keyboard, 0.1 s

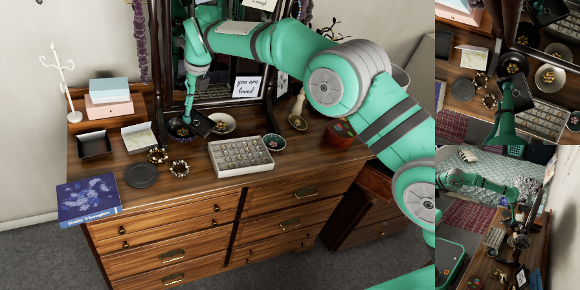R -44 629 732, -12 99 10, 71 1 71, 0. Camera 739, 6 71 71, 100 -9 0

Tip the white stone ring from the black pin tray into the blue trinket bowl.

-
